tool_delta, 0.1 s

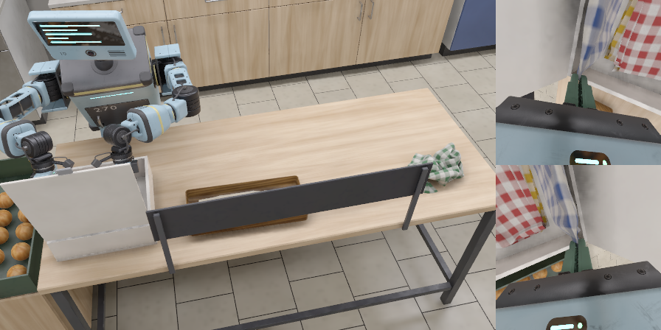R -673 1164 985, 9 91 -41, 17 -42 -89, 3. L -435 1178 1031, 8 91 -41, -17 42 89, 3. Base. Camera 1386, -2 71 70, 100 3 0

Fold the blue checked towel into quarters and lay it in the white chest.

R498503516500500500497 L499497516500500500502
